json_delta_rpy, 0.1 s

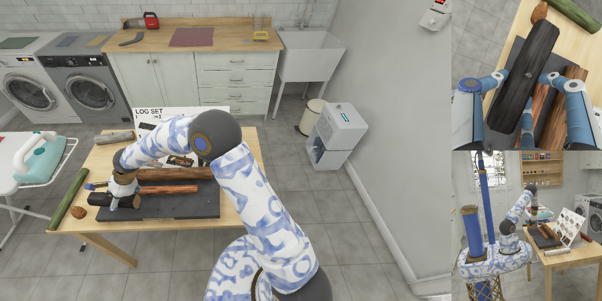R 379 525 118, 4 46 -89, 99 -12 -1, 52, tips 0 -42 147, 25 16 145, -26 17 145. Base. Head -2 49. Camera 19 148 770, 66 -3 -75, -4 -100 0

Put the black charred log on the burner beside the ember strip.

{"arm": {"position": {"x": 1.4, "y": -1.5, "z": -4.6}, "rotation": {"roll": 0.4, "pitch": 0.4, "yaw": 0.1}, "grip": 0.26}}
